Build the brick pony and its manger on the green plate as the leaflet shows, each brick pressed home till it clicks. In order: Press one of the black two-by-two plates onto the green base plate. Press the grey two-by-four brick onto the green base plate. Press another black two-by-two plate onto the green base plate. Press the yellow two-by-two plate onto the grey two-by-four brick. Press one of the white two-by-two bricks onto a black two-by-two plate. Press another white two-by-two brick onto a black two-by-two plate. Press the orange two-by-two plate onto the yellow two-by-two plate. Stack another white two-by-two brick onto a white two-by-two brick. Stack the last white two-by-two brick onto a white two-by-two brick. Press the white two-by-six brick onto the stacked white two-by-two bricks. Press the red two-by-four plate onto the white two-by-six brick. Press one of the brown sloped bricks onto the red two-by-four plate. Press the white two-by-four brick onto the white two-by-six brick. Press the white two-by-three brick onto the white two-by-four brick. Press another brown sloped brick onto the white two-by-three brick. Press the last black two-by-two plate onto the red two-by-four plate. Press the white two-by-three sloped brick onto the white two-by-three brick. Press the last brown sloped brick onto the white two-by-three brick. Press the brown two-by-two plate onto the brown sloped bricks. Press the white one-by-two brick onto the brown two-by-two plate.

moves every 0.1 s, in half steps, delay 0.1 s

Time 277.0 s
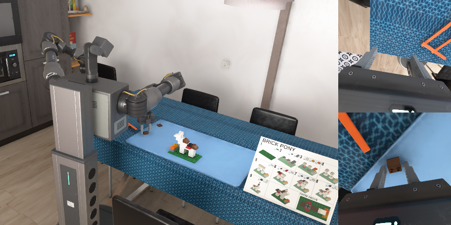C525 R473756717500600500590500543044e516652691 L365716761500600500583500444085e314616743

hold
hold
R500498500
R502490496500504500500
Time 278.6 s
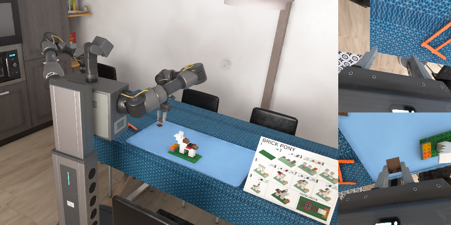C525 R500719691500600501574501433030e543627653 L365716761500600500583500444085e314616743

R568500433498584500500e541516406
R568500433500584500500e535520401
R566500435500584500500e530520401
R566500435500584500500
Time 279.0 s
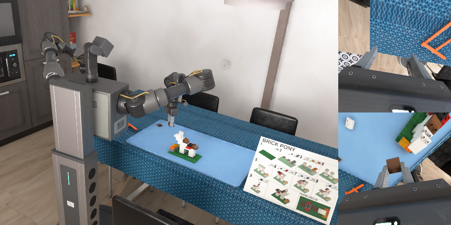C525 R514719677500600500524500403030e552630634 L365715761500600500583500444085e314616743

R564500437498582500500
R559500440498576500500
R552500450498566498500
R539504462498548498500
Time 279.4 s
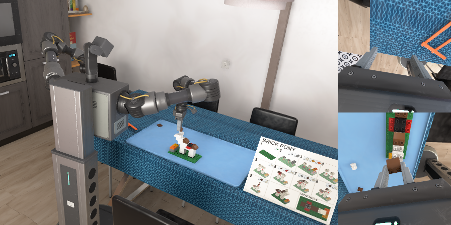C525 R527719665499600500467500406030e556636613 L365715761500600500583500444085e314616743

R525508477500530498500
R511522489500514500500
R504536496
R502536500
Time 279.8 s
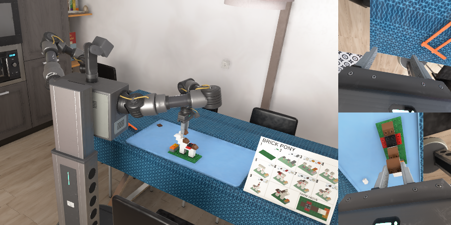C525 R533721659500600500444500417030e557641605 L365715761500600500583500444085e314616743

R500528500
R498514500
hold
hold
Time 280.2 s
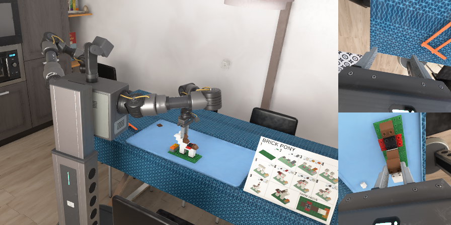C525 R533727659500600500444500417030e558644606 L365715761500600500583500444085e314616743

hold
hold
R498502502
R496502504
R496504504e499492508
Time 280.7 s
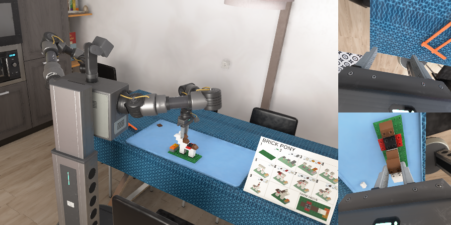C525 R533727659500600500444500417030e558644606 L365715761500600500583500444085e314616743

hold
R500504500
hold
R500504498500502500500
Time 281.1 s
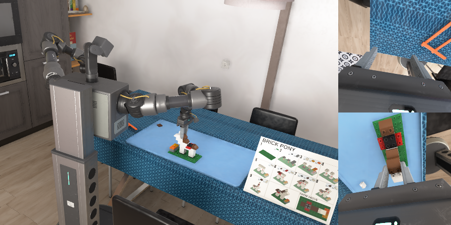C525 R532728660500600500444500417030e558643607 L365715761500600500583500444085e314616743

R500506500
R500512500
R500516500
R500516500
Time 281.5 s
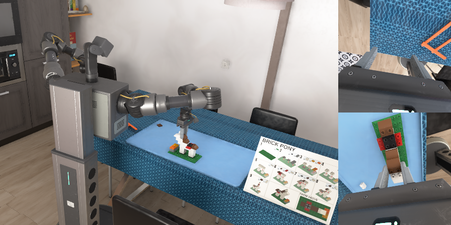C525 R532729659500600500443500417030e558643608 L365715761500600500583500444085e314616743

hold
R500508500
R500504500
R500502500
hold
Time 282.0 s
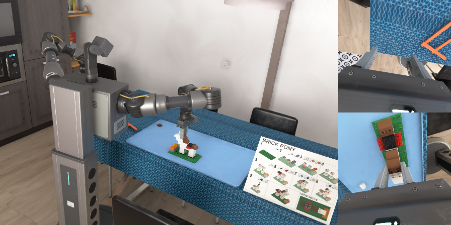C525 R532729659500600500444500417030e558643608 L365716761500600500583500444085e314616743

hold
R500502500500500500514
hold
hold
hold
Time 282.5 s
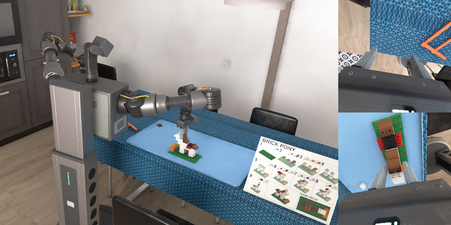C525 R532730659500600500444500417044e558643608 L365715761500600500583500444085e314616743

R500494500
R500482500
R500466502
R497452508
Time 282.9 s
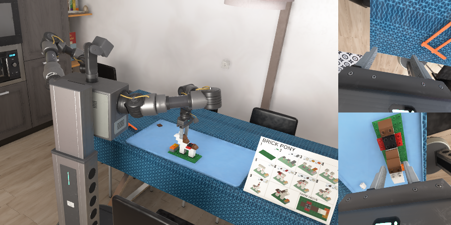C525 R533728659500600500444500417044e558643608 L365715761500600500583500444085e314616743

R489454523500502500486
R483470544500506500500
R474488569500508500500e489460579
R465498593500510500500
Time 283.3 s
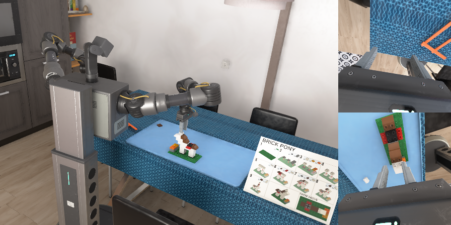C525 R531720664500600500442500419030e557638611 L365715761500600500583500444085e314616743

R459506610500512500500
R454514618500514500500
R452526621500516500500
R454536622502516500500
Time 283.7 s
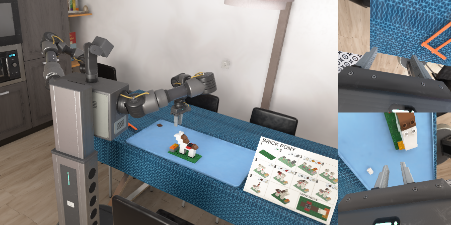C525 R523721685500600500435500424030e552632636 L365715761500600500583500444085e314616743

R454546624502516500500e449520625
R454556622502514500500e442528620
R454562624502514500500
R454564622502514500500
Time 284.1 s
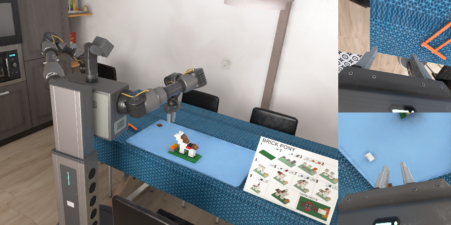C525 R513730709500600499428500431030e541635662 L365715761500600500583500444085e314616743

R454564622502516500500
R456558620502514500500
R459550610502514500500
R467538593502512498500
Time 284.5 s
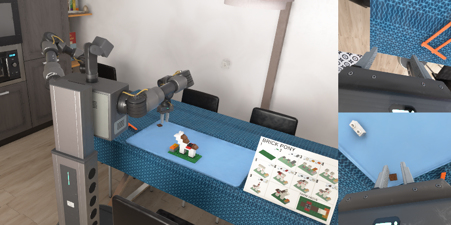C525 R503743734500600499421499439030e525646683 L365715761500600500583500444085e314616743

R476528570502508498500
R487516545502504498500
R493510525502504500500
hold
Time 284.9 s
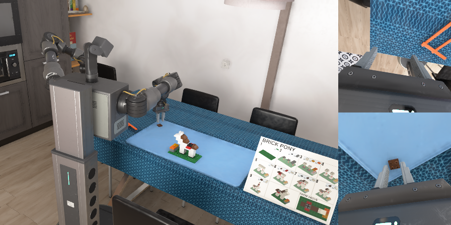C525 R497749749500600500417500444030e511654694 L365716762500600500583500444085e314616743

hold
hold
hold
R502506502
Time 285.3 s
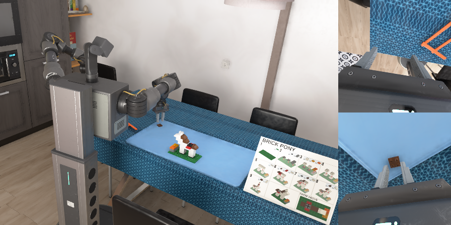C525 R496749750500600500417500445030e509655695 L365715761500600500583500444085e314616743

R502514504
R500522502
R500524502
R500522500
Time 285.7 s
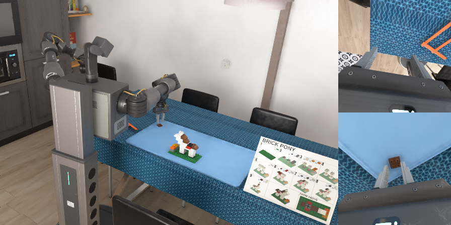C525 R496752751500600500417500445030e509657696 L365716761500600500583500444085e314616743

R500518500
R500512500
R500506500500500500483
R500502500
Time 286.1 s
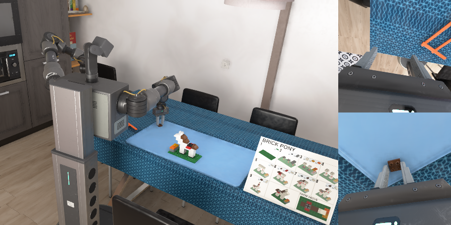C525 R496756751500600500417500445030e508660696 L365715761500600500583500444085e314616743

hold
hold
hold
R500496500e498488502
R500490496e502482498
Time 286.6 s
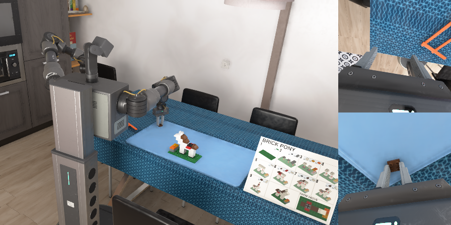C525 R496756751500600500417500445024e508660696 L365715761500600500583500444085e314616743

R506478483500496500500e519474488
R512468463500494500500e541468475
R523454438500492500500e570456454
R532446413498490500500e584450437
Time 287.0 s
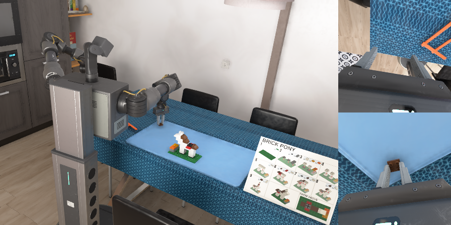C525 R497752748500600500418500443024e512655694 L365716762500600500583500444085e314616743

R541432392498488500500e594438416
R546424376498486500500e594432400
R547418371500484502500e587432389
R547416369498484502500
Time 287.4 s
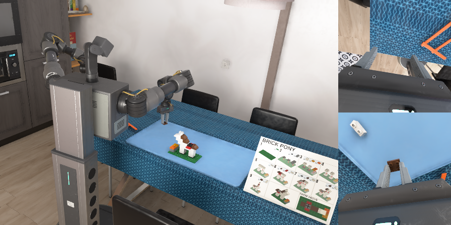C525 R505739728501600501423501436024e530643678 L365716761500600500583500444085e314616743

R547420369498484500500
R547428371498484500500
R545438370498484500500
R545448370498484502500
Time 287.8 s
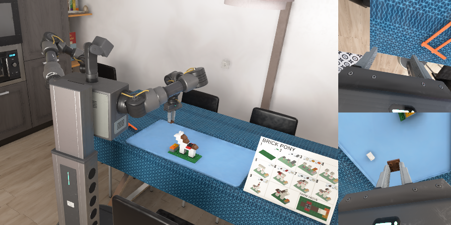C525 R515723701500600501431501428024e545632652 L365716761500600500583500444085e314616743

R547464369498484502500e536494359
R547482373498484500500
R541508390496486500500
R533528409498490500500
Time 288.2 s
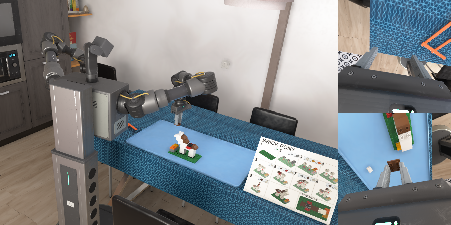C525 R525716676500600501439501421024e554631624 L365715761500600500583500444085e314616743

R523536436498492500500
R514528461
R508516481
hold
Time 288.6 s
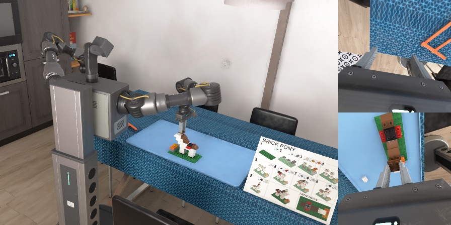C525 R530721662500600501444500417024e557639610 L365715761500600500583500444085e314616743

hold
hold
R498500500
R498502500
R498504500
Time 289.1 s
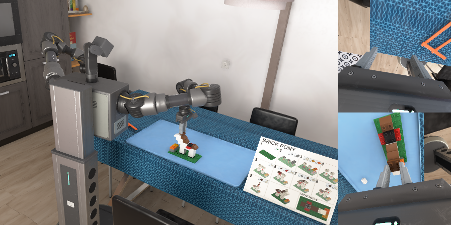C525 R530722661500600500444500417024e557639609 L365715761500600500583500444085e314616743

R500504500
R500504500
R500504500
R500504500
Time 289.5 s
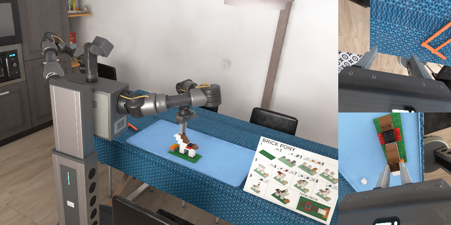C525 R530723661500600500444500417024e557640609 L365715761500600500583500444085e314616743

R500504500500498500500
R500512500
R500518500
R500516500
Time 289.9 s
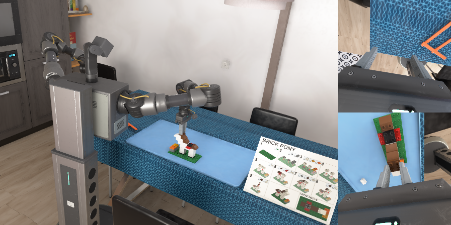C525 R530724661500600500444500417024e557640609 L365715761500600500583500444085e314616743

hold
R500508500
R500504500
R500502500
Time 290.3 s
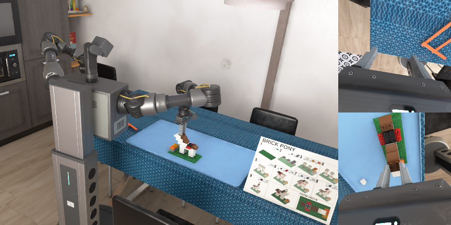C525 R530724661500600500444500417024e557640609 L365716761500600500583500444085e314616743

hold
hold
R500502500500500500513
hold
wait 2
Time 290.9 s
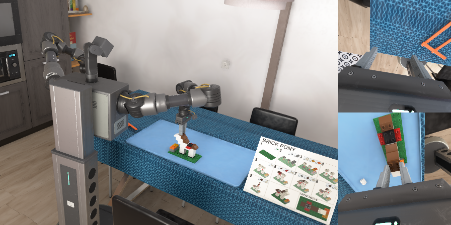C525 R530724661500600500444500417024e557640610 L365715761500600500583500444085e314616743

hold
hold
R500494500
R500484502
R499476508500494500500
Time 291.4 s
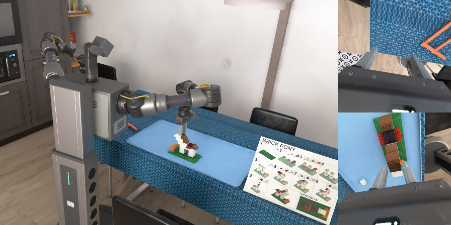C525 R530724661500600500444500417037e557640609 L365715761500600500583500444085e314616743

R502474520500484500500
R504480539500470500506e494474534
R505490559500456500500e492472555
R505498577500440500500e490474571
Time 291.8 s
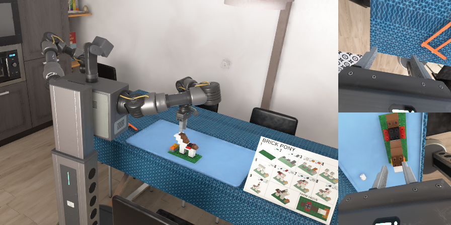C525 R531719665500600500454500411037e557637613 L365715761500600500583500444085e314616743

R506502591500428500500
R507506597500424500500
R509516600500422500500
R508534602502422500500
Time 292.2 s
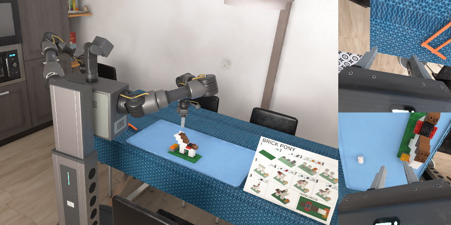C525 R532720682500600499499499400043e554633629 L365716761500600500583500444085e314616743

R508556602502422500500e472516600
R508576602502422500500
R508590602502420498500e470556599
R508592591502428498500e470564589
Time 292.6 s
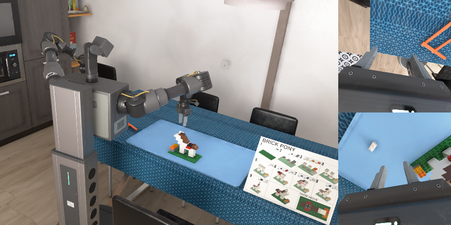C525 R533730703500600499552500415043e548636650 L365715761500600500583500444085e314616743

R507584579502438500500e467564581
R505564559502452500500e473554557
R504542539502468500500e482542536
R502522520502484498500e490524519
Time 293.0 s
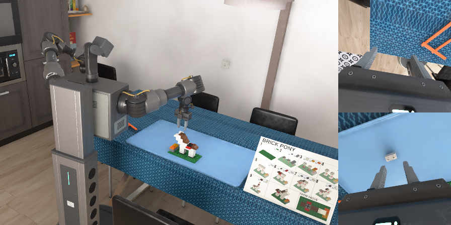C525 R534747720499600499584500445043e541648666 L365716762500600500583500444085e314616743

hold
R500502500
R500500498500500500500
hold
